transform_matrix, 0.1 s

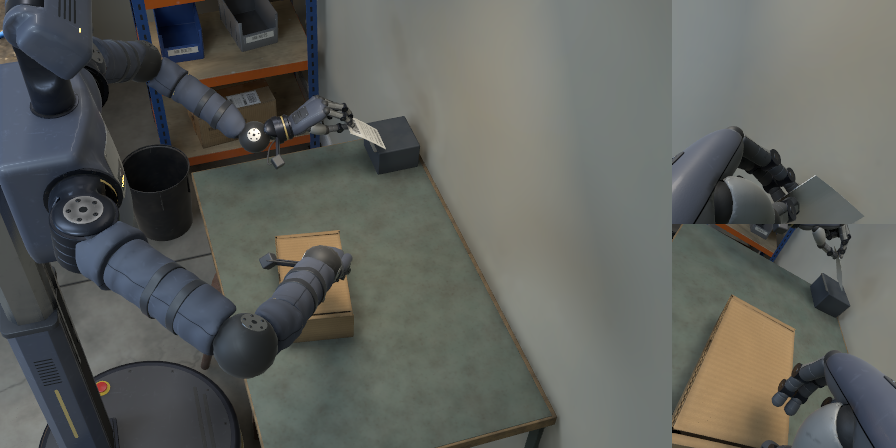R 471 -153 153, 0 0 -100, 39 92 0, 31, tips 15 24 125, 23 70 125, 6 70 125, -10 40 66, -22 39 59. L 641 283 183, 88 2 -48, -48 0 -88, 0, tips 15 -42 123, 23 -53 125, 6 -53 124, -10 -40 61, -21 -40 55. Base. Camera 221 -1229 1543, 17 66 -74, 97 -25 0
right matrix: -0.923 0.385 0.001 0.471 0.385 0.923 0.000 -0.153 -0.001 0.000 -1.000 0.153; gripper: 0.031; thumb: 0.015 0.024 0.125; index: 0.023 0.070 0.125; middle: 0.006 0.070 0.125; ring: -0.010 0.040 0.066; little: -0.022 0.039 0.059
left matrix: 0.020 -0.476 0.879 0.641 -1.000 -0.004 0.021 0.283 -0.006 -0.880 -0.476 0.183; gripper: 0.000; thumb: 0.015 -0.042 0.123; index: 0.023 -0.053 0.125; middle: 0.006 -0.053 0.124; ring: -0.010 -0.040 0.061; little: -0.021 -0.040 0.055
base: 0.000 0.000 0.000

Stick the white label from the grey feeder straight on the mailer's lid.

right index: 0.023 0.069 0.125; little: -0.021 0.039 0.059
left matrix: -0.003 -0.475 0.880 0.615 -1.000 0.007 0.000 0.235 -0.006 -0.880 -0.475 0.183; gripper: 0.001; thumb: 0.016 -0.050 0.120; index: 0.023 -0.050 0.123; middle: 0.005 -0.051 0.123; ring: -0.010 -0.040 0.059; little: -0.020 -0.040 0.054
